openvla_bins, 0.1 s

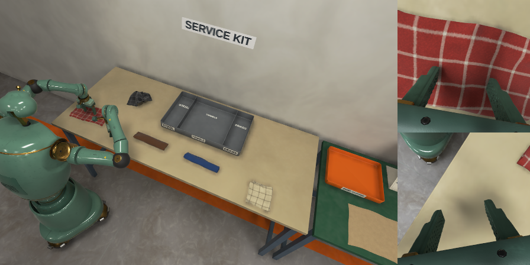R -568 -10 1459, -31 52 80, -38 -84 39, 60. L -793 -154 1660, -7 61 79, -95 -29 14, 70. Base. Camera 1287, 7 -62 -78

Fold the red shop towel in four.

128 128 128 128 128 128 139 128 130 130 128 128 128 163 128 128 128
